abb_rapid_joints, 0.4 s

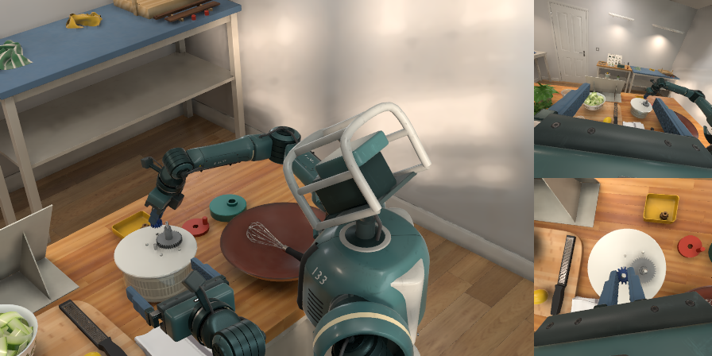R joints 95 65 -85 99 -109 85 57, 537 -388 230, 40 -18 -90, -40 -92 0, 17. L joints 63 53 10 117 -77 80 5, 378 253 568, 62 -78 -7, -78 -62 -4, 110. Torso joints 496. Base. Camera 155 1146 1345, 5 -84 -55, -100 -2 -5
T_ROB_R: MoveAbsJ [94.8,65.2,-85.3,99.3,-108.7,84.6,57.5], vmax, fine, tool0;
T_ROB_R: g_MoveTo 16.8;
T_ROB_L: MoveAbsJ [62.7,53.2,10.4,116.8,-77.2,80.3,4.9], vmax, fine, tool0;
T_ROB_L: g_MoveTo 110.0;
Set_torso [496.3];
Set_base [0.0,0.0,0.0];

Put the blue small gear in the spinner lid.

T_ROB_R: MoveAbsJ [89.5,61.5,-87.7,95.5,-114.9,82.6,70.3], vmax, fine, tool0;
T_ROB_R: g_MoveTo 0.1;
Set_base [-0.2,-0.1,0.0];
